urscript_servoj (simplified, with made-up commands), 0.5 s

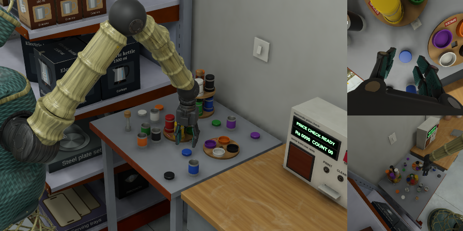R joints 150 18 -4 115 -24 -36 -21, 655 -361 68, 0 0 -100, 48 -88 0, 55. Torso joints 564. Base. Camera -627 -1546 1223, 61 60 -51, 70 -71 1
servoj([2.6167, 0.3176, -0.0634, 2.0004, -0.4168, -0.6218, -0.3715])
rq_move(130)
set_torso([0.564])
set_base([0.000, 0.000, 0.0000])

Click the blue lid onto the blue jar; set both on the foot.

servoj([2.5810, 0.3107, -0.0759, 2.0060, -0.4075, -0.5769, -0.3422])
set_base([0.000, 0.000, -0.0002])
